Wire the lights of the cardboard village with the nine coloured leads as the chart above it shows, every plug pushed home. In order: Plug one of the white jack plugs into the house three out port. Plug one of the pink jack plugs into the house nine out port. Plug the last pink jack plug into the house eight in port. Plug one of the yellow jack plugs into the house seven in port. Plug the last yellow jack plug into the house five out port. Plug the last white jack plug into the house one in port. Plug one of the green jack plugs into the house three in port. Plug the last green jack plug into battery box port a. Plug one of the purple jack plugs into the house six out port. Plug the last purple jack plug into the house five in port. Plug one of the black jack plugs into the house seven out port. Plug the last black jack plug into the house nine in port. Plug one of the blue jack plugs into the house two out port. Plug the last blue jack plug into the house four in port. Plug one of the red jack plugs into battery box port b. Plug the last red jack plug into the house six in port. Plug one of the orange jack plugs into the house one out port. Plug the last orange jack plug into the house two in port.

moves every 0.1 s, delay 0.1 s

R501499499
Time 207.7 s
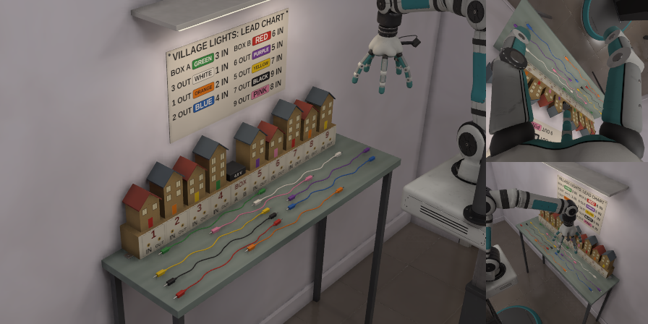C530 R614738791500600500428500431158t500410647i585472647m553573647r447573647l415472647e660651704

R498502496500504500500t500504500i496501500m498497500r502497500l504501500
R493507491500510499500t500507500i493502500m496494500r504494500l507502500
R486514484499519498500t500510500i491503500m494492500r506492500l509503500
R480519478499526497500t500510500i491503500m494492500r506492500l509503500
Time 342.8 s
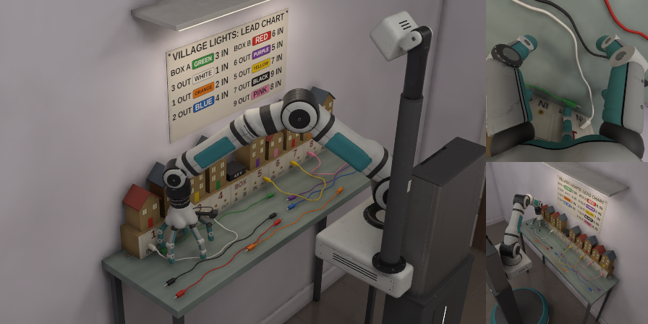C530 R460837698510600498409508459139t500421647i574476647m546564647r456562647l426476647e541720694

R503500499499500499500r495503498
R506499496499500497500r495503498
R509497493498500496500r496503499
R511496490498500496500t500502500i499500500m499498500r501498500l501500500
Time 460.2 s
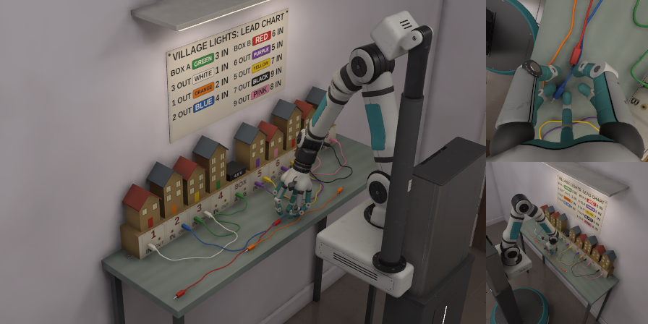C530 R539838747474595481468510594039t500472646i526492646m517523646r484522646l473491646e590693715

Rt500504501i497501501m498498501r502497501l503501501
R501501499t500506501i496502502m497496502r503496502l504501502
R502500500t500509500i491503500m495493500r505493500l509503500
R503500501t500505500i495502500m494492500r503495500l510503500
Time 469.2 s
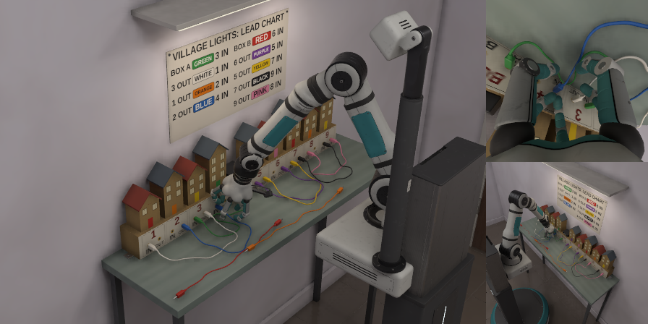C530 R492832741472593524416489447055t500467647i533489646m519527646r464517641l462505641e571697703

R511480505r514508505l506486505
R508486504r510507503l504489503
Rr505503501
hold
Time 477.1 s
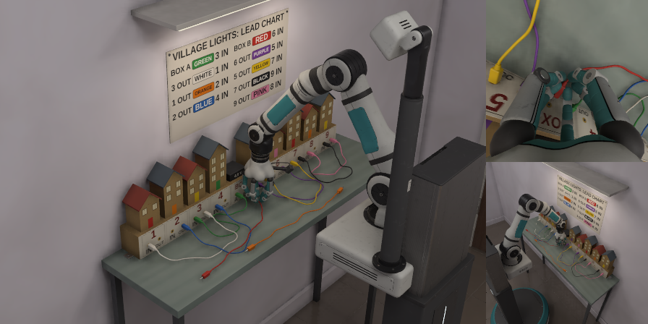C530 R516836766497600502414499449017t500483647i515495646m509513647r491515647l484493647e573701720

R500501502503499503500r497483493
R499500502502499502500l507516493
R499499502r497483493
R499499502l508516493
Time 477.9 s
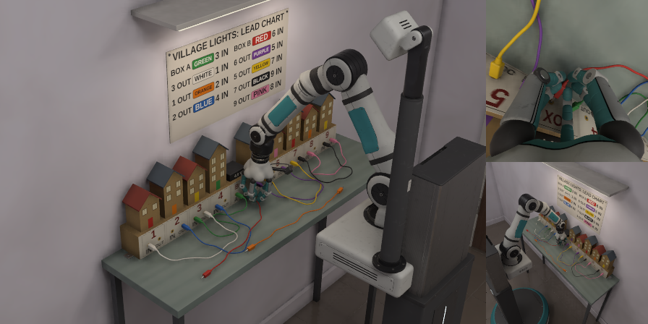C530 R514837768493600506415497447017t500483647i515495646m509513647r491515647l484493647e573701719

Rr497481492l508518492
hold
hold
Rl508519492
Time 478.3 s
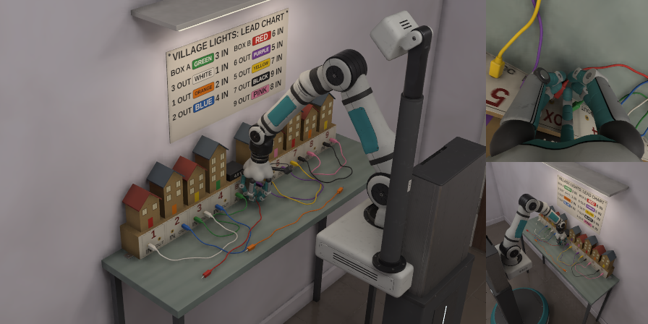C530 R513837768493600506415497447017t500483647i515495646m509513647r491514647l485493647e573701720

hold
R501496500r496480492
R501494500
R501493500l508520492
R501492501
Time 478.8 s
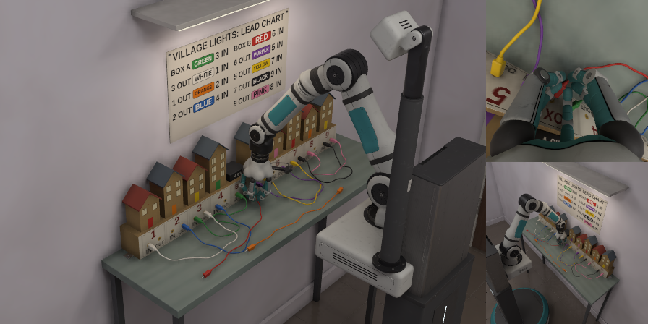C530 R514836768493600506415497447017t500483647i515495646m509513647r491514647l485493647e573701719

R501492501r496479492
R501493501
R500495502i501500500l508521491
R499497502502500502500
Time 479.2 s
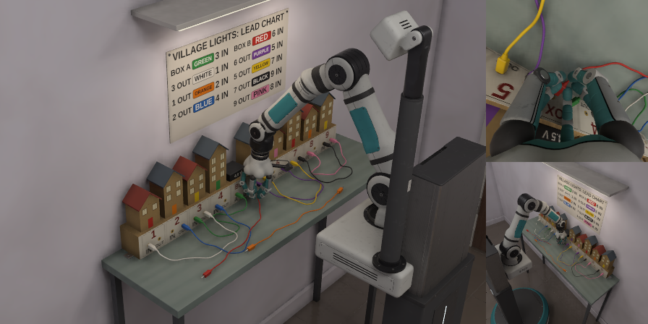C530 R514834768493600506415497447017t500483647i515495646m509513647r491514647l484493647e574700718

R498499502504500504500r496478491
R498499503505500506500
R497499504506500508500r495478491l508522491
R496499505508500509500
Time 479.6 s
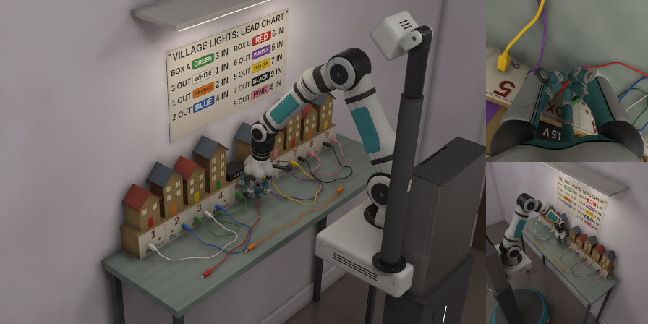C530 R513834769489599510415496447016t500483647i516495646m509513647r492514647l485493647e575699717

R496499505508500509500r494478490
R496498505507500508500l506523491
R495498505506500507500r491478491l504524492
R495497505505500505500i498500501
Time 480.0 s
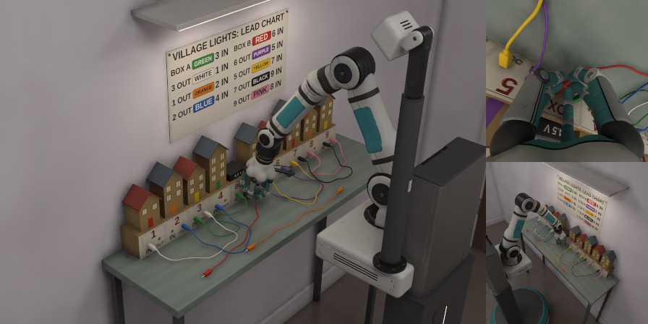C530 R512834770479596519416492447015t500483647i517495647m509513647r494513646l488493646e577697716

R495496506504500504500i498500500r489478492l503524492
R494496506i497500500l502525492
Rr488478492l502525492
R496498505501500502500i496500499r487478492l501526493
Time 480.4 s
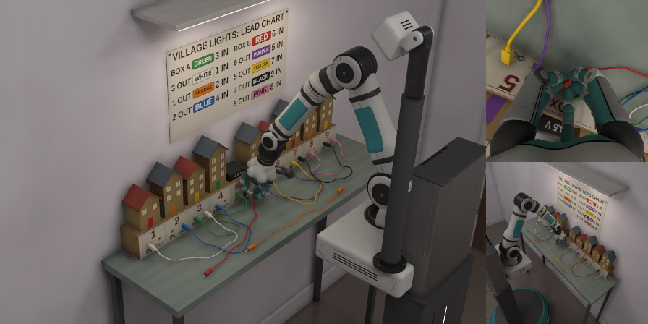C530 R511834770475594523416490446015t500483647i518495648m509513647r494513646l488493646e578697715

hold
Ri495500498r487478492l501526492
R498498502t500499500i498499499m501501500r486479492l500526492
R502499498t500495500i502498499m503504500r483482492l496525492
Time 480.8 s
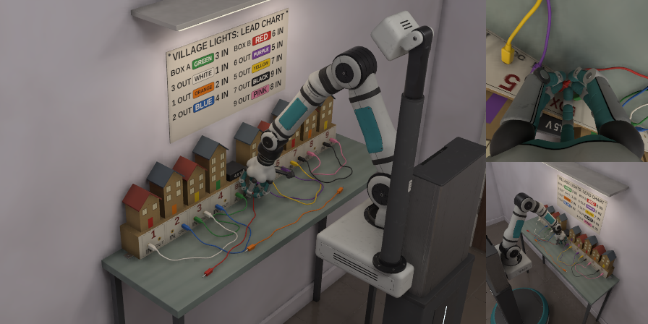C530 R511834771474594523416490446016t500483647i516495647m509513647r493514646l486493646e578697715

R507499495t500492500i507497499m505506500r481485492l492524492
R508499494t500490500i513495500m507508500r480489492l489522492
R507498495t500489500i515495500m507509500r482491492l489519492
R506496495t500491500i512497501m506509500r483492492l490517492
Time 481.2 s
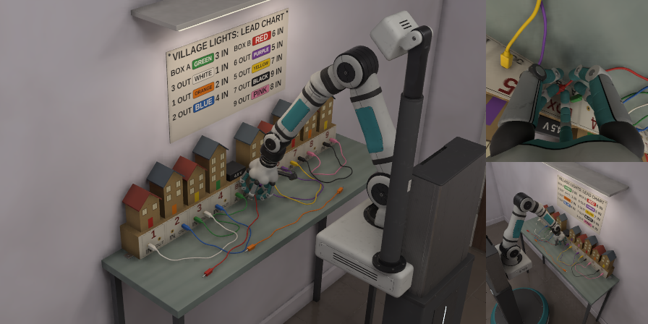C530 R513834769474594523416490447033t500476647i521492646m513518647r480518646l473497646e579696714

R506494495i507499501m504506500r489493494l493516493
R507489497i503500501r494492495l498514494
R508485499r508505503l504493503
R510481503r513508505l505487505
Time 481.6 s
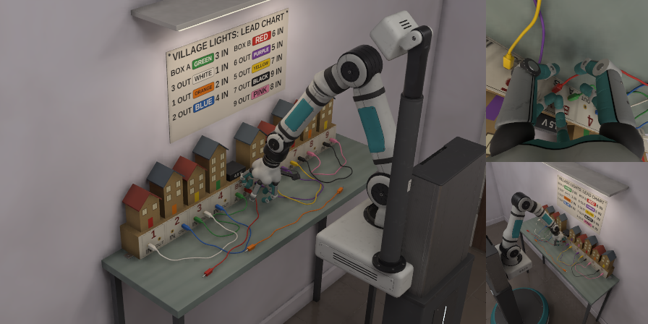C530 R515832767473593524416489446053t500467647i532490647m519527647r466518642l461507641e582694712

R511481505r512508504l506487505
R508488503r507505502l503492502
R503495501l503494501
hold
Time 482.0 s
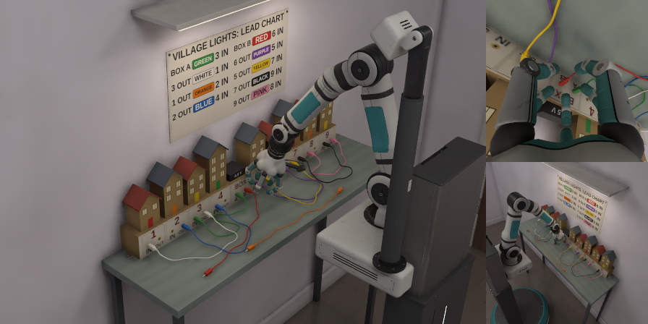C530 R519825768473593523416489446050t500467647i532490647m520527647r479526646l467494647e588692708

Rl501497500
R500500497
R496499488500499499500
R492497476500497497500
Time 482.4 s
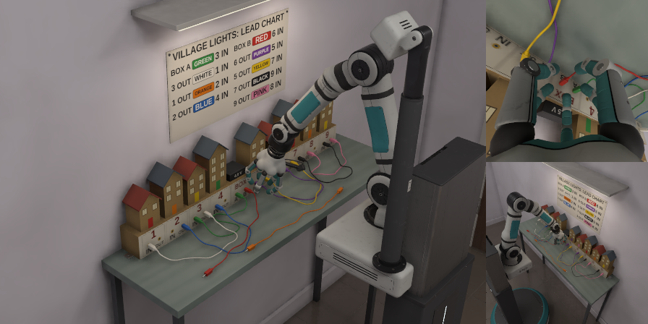C530 R519825768473593523416489446050t500467647i532490647m520527647r480527647l468490647e588692708

R486496462499495495500
R481496452498494494500
R479496448498494494500
R480496448498494493500
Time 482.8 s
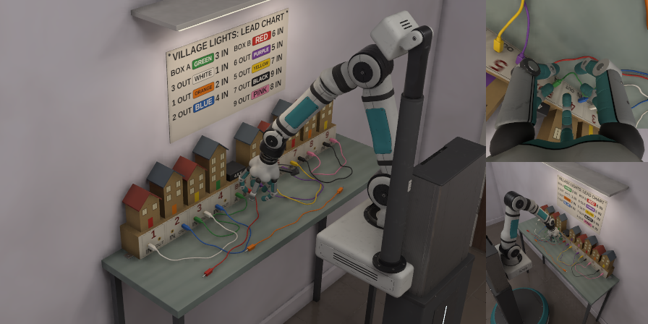C530 R513824753478595521419494441050t500467647i532490647m520527647r480527647l468490647e587691703

R480497448498494493500
R480499448497494494500
R480499448497494494500
R480500448497494493500
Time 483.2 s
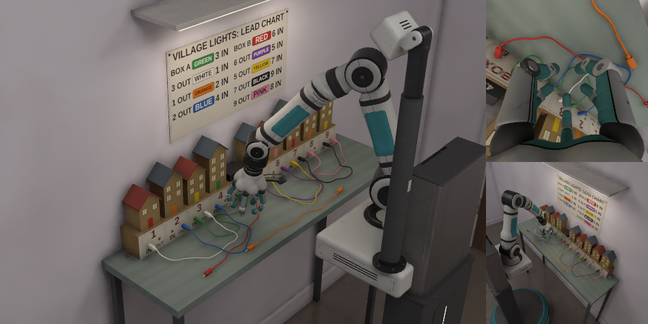C530 R503823730486597518424501434050t500467647i532490647m520527647r480527647l468490647e583692698

R480500447497493493500
R480501447497493494500
R480503448498494494500
R480506449498494494500
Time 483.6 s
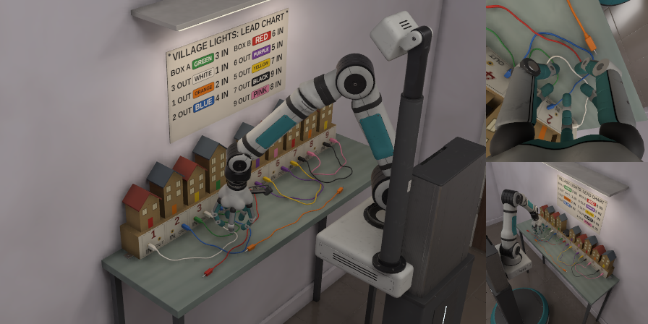C530 R495824707495599514432507427050t500467647i532490647m520527647r480527647l468490647e575694692

R480509449497494494500
R481510451497494494500
R485509461498495495500
R490506472498497497500
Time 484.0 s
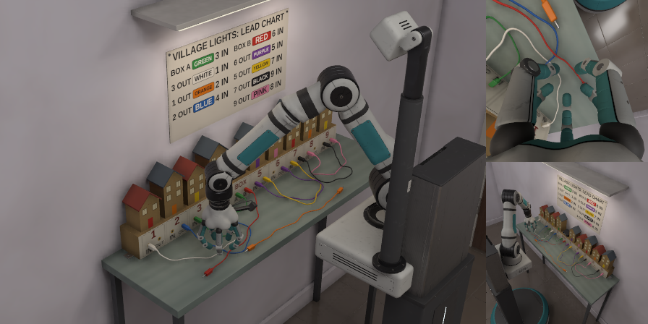C530 R486827685504599512439511422050t500467647i532490647m520527647r480527647l468490647e563700685

R494503482499498498500
R497502489499499499500
R499500495
R500499499
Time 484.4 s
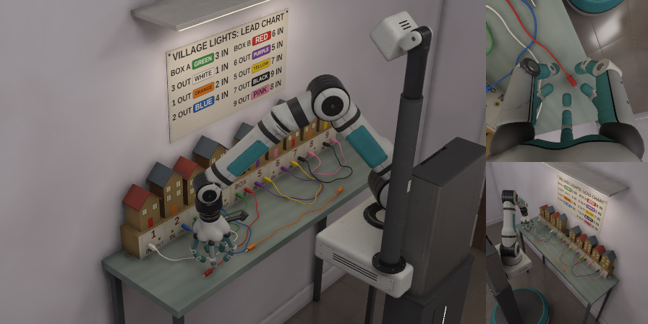C530 R482830676507599511442513419050t500467647i532490647m520527647r480527647l468490647e557704682

hold
hold
R501506503t500503500i497501500m499498500r502498500l502501500
R501514506
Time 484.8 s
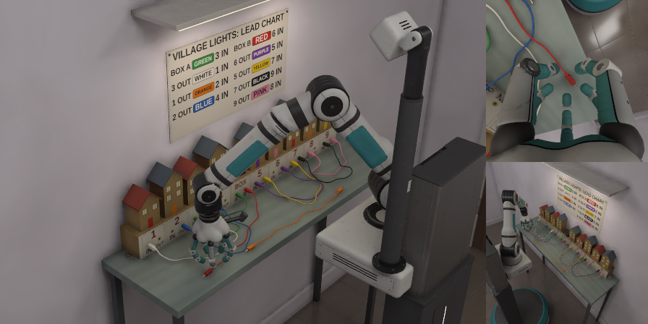C530 R482830676507599510442512419050t500467647i532490647m520527647r480527647l468490647e557704682

R501517507500501500500t500505498i494502498m496495498r504496498l506502498
R501516506t500502500i498501500m499499500r501499500l501500500
R501512503t500501500i499500500l501500500
R501508501t500504499i495502499m497496499r503496499l504501499
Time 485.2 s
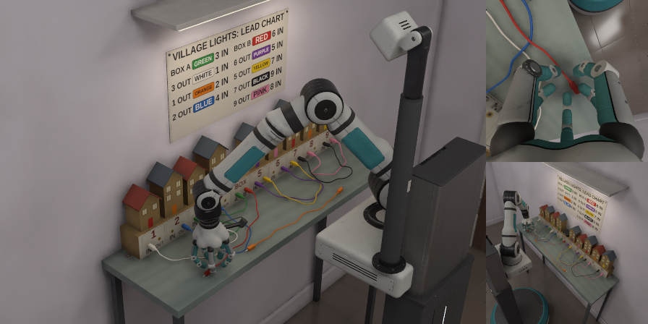C530 R482837678507599510442512420043t500471646i528491646m517524646r483524646l472491646e554707682

R501504500t500501500i499500500m500499500r500499500l500500501
R501503500t500504500i497501500m498497500r502497500l503501500
Rt500506501i495502501m497496501r503496501l505502501
R501501500t500510500i491503500m495493500r505493500l509503500
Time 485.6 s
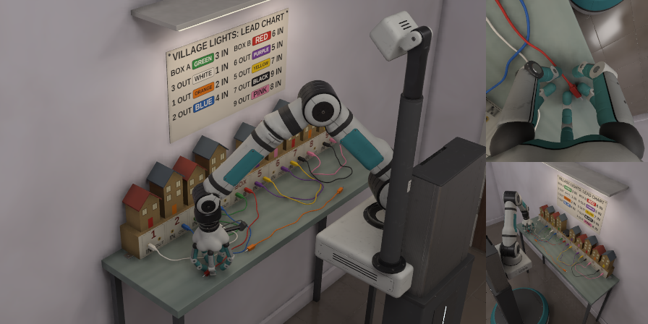C530 R482840678507599510442512420037t500474646i525492646m516522646r484522646l473491646e552708682

Ri489503500m493491500r506491500l511504500
R500499499t500505500i495502500m497496500r503496500l505502500
R500499498t500504500i495502500m500501500r500501500l505502500
R500499498t500503499i496501498m496496498r504496498l504501498
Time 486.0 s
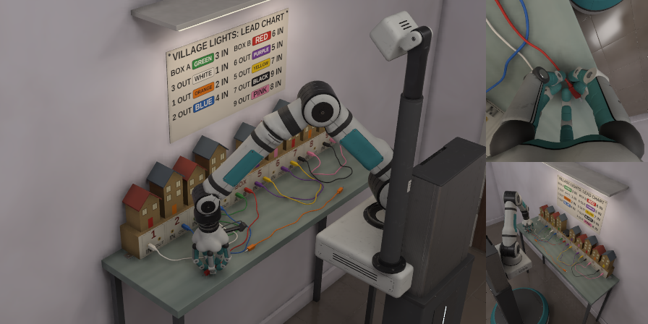C530 R481840678507599510442512420022t500483647i516495647m513515647r487516647l483495647e552709682

R500499498t500507497i490503495m492491495r508491495l510503495
R500499498t500508495i489503493m490488493r510488493l511503493
R501497499t500505497i494502496m492493495r508493495l506502496
R501495500t500499500i502499501m496499499r505499499l498499501
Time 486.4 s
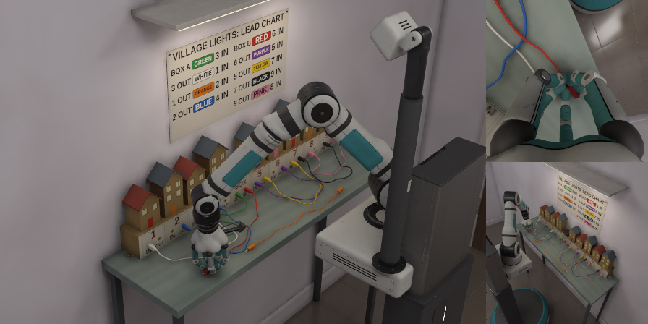C530 R481840677507599510442512420012t500488645i509497643m512510645r488510645l491497643e551709682

R502491500t500496502i506498504m498503501r502502501l494498504
R502486500t500496502i506498504r502503501
R501483500t500496501m497503500r503502500
R501483500t500498501m496502500r504502500
